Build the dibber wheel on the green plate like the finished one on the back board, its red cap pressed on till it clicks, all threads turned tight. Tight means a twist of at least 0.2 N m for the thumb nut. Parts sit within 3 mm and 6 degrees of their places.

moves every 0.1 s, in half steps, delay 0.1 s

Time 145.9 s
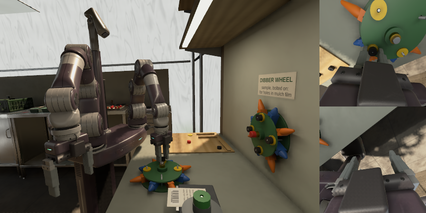C508 R436568353500600500458500409094e423471409 L501588425501600500430501428032e480479465

L500500502498382500500
L500498500498384500500
L500498502500384500500
L500498502500384500500
L500498502500384498500
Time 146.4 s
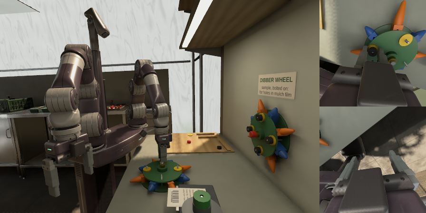C508 R436568353500600500458500409094e423471409 L501588425500600500533500406032e480479465

Re500502500 L500498502500384498500e502494494
L500500502500390500500
L500500502500416500500
L498500502500446500468
L498498502498474500500
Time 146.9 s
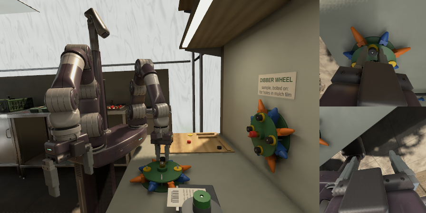C508 R436568353500600500458500409094e423471409 L501588425500600500598500478032e480478465

hold
hold
L500498502500510500500
L500498502500550500500
L500498502500594500500
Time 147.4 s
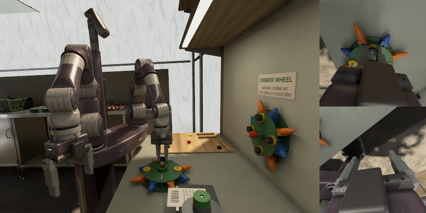C508 R436568353500600500458500409094e423471409 L501588425500600500599500487024e480478465

L500498502500614500500
L498498502500616500500
L498498502500616500500
L498498502500616500500
L498498502500616500500
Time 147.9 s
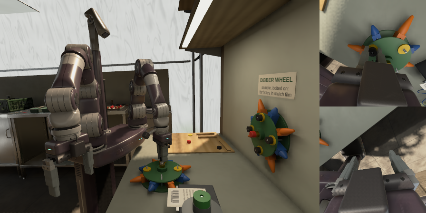C508 R437568353500600500458500409094e423471409 L501588425500600500541500409024e480478465

L498498502500616500500
L498498504500616500500
L498498504500616500500
L498498504500616500500
L498498504500616500500
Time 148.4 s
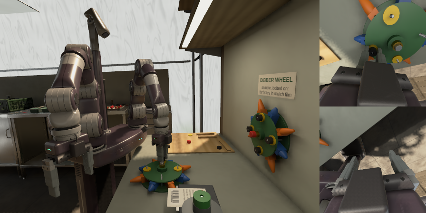C508 R437568353500600500458500409094e423471409 L501588425501600500437500423024e480479465

L498498504500614500500
L498498504502616500500
L500498504502618500500
L500498504500616500500
L500498504500616500500
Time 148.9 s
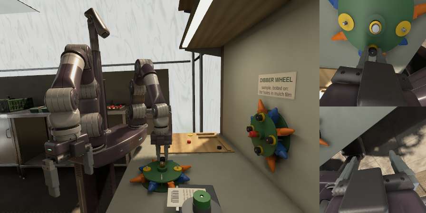C508 R436568353500600500458500409094e423471409 L501589425501600500403501523024e480479465

L500498504500616500500
L500498504500616500500
L500498504502616500500
L500498504502616500500
L500498504500616500500
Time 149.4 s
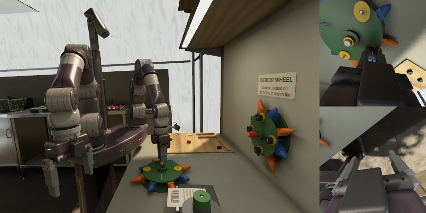C508 R436568353500600500458500409094e423471409 L501589425500600499477501597024e480479465

L500498504500616500500
L500498502500612500500
L500498502500582500500
L500498502500550500500
L500498502500524500500
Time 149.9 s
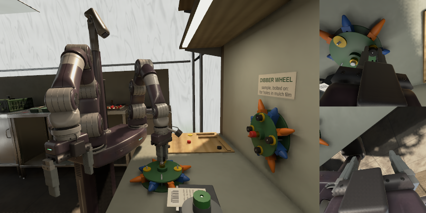C508 R436568353500600500458500409094e423471409 L501589425500600500570500572024e480479465

hold
hold
L500498502500450500510
L500496502500402500507
L500498502500386500500
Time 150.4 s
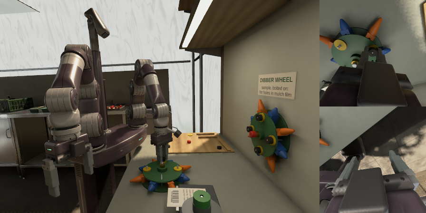C508 R436568353500600500458500409094e423471409 L501589425500600500567500575031e480479465

L500498502500384500500
L500498502500384500500
L500498502500384500500
L498500502500384500500
L498500502500384500500
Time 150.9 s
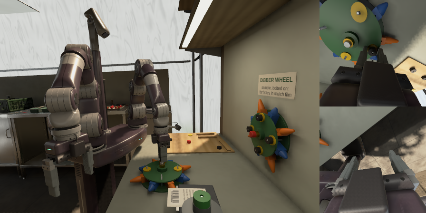C508 R436568353500600500458500409094e423471409 L501588425500600500463501593031e480479465

L500498502500384500500
L500498502500384500500
L500500504500386500500
L500498502500384500500
L500498502500384500500
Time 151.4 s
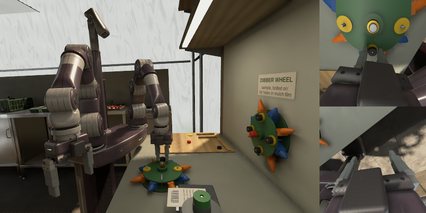C508 R436568353500600500458500409094e423471409 L501588425501600500400501508031e480479465

L500498502500384500500
L500498502500384500500
L500498502500384500500
L500500502500384500500
L500500502498384500500
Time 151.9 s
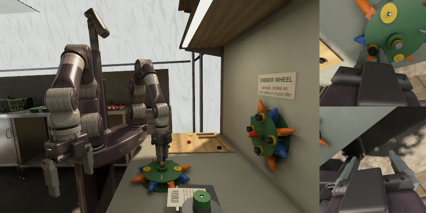C508 R436568353500600500458500409094e423471409 L501588425500600500449500414031e480479465

L500498502498384500500
L498498502500384500500
L498498502500384500500
L500498500500384498500
L500498502500384498500
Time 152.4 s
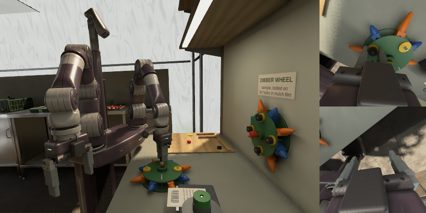C508 R436568353500600500458500409094e423471409 L501588425500600500554500416031e480479465

L500498502500386500500
L500498502500394500500
L500498502500410500468
L500500502498446500500
hold
